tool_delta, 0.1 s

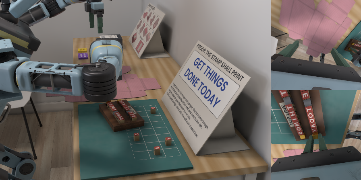R -108 552 1147, 1 100 1, -92 1 -39, 17. L -182 347 1466, 0 100 0, 42 0 -91, 110. Base. Camera 620, 0 41 91, 100 -1 0

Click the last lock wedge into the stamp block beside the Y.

R501500512500500500483 L500500500
